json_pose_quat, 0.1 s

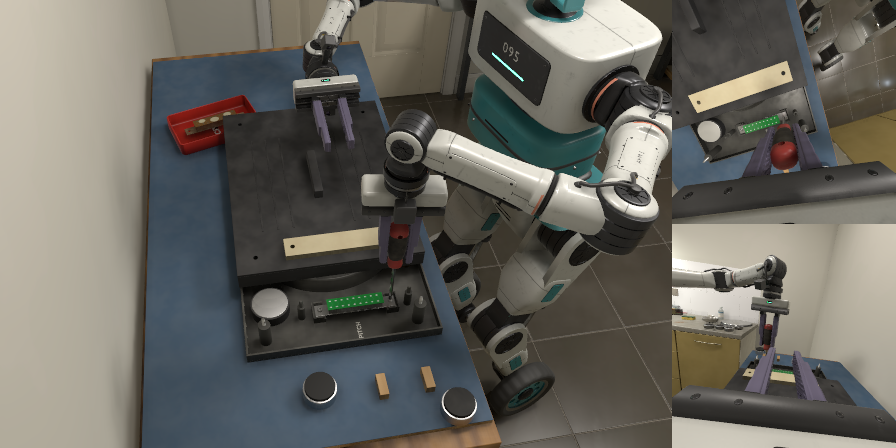R 489 -30 225, 27 96 -6, 96 -27 0, 32. L 496 211 164, 1 0 -100, -90 43 -1, 32. Base. Camera 901 807 1020, -30 -61 -74, -90 43 1
{"right": {"position": [0.489, -0.030, 0.225], "rotation": [0.416, -0.580, -0.439, -0.546], "gripper": 0.032}, "left": {"position": [0.496, 0.211, 0.164], "rotation": [0.004, -0.534, 0.846, -0.001], "gripper": 0.032}, "base": [0.000, 0.000, 0.000]}

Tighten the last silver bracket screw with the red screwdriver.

{"right": {"position": [0.489, -0.030, 0.226]}, "left": {"position": [0.495, 0.212, 0.162], "rotation": [0.002, -0.297, 0.955, 0.001], "gripper": 0.018}}
